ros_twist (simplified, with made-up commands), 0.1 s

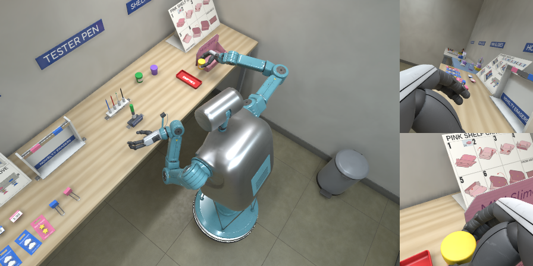R 585 -428 933, 53 52 -67, 70 -71 0, 39, tips 14 18 124, 21 72 126, 4 71 125. L 521 239 941, 86 34 -37, 27 -94 -21, 70, tips 15 -5 124, 21 -89 126, 4 -89 125. Base. Camera -124 655 2143, 28 -46 -84, -80 -60 5

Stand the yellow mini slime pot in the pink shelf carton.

right_twist: {linear: {x: 0.015, y: -0.146, z: 0.030}, angular: {x: 0.00, y: -0.01, z: -0.04}}
right_gripper: {position: 0.024}
right_thumb: {thumb_x: 0.000, thumb_y: 0.000, thumb_z: 0.000}
right_index: {index_x: 0.000, index_y: 0.000, index_z: 0.000}
right_middle: {middle_x: 0.000, middle_y: 0.000, middle_z: 0.000}
left_twist: {linear: {x: 0.000, y: 0.000, z: 0.000}, angular: {x: 0.00, y: 0.00, z: 0.00}}
left_gripper: {position: 0.070}
left_thumb: {thumb_x: 0.000, thumb_y: 0.000, thumb_z: 0.000}
left_index: {index_x: 0.000, index_y: 0.000, index_z: 0.000}
left_middle: {middle_x: 0.000, middle_y: 0.000, middle_z: 0.000}
cmd_vel: {linear: {x: 0.000, y: 0.000}, angular: {z: 0.00}}
